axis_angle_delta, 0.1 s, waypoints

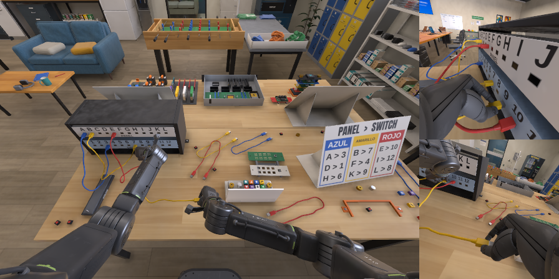R 386 39 102, 7 40 -91, 98 -18 -1, 2, tips 13 30 104, 13 52 105, 6 38 53, -8 36 47, -19 36 43. L 650 314 92, 71 3 -71, 4 -100 0, 2, tips 12 -28 104, 13 -48 106, 6 -38 53, -9 -36 47, -18 -35 43. Base. Head 0 48. Camera 130 1 742, 67 0 -74, 0 -100 0

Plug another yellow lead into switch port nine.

right position: 0.1 0.0 0.0; rotation: 0.13 0.25 -0.96 0.2; gripper: 0.0; thumb: 0.0 1.3 -0.5; index: 0.3 -1.3 -0.5; middle: 0.0 -0.1 0.1; ring: 0.0 0.0 0.0; little: 0.0 -0.1 0.1
left position: 0.6 -0.2 -0.1; rotation: -0.22 -0.37 -0.90 0.2; gripper: 0.1; thumb: 0.5 -2.4 -1.0; index: 0.5 2.5 -1.2; ring: 0.0 0.1 0.0; little: 0.0 0.0 0.0
base: 0.0 0.0 -0.1
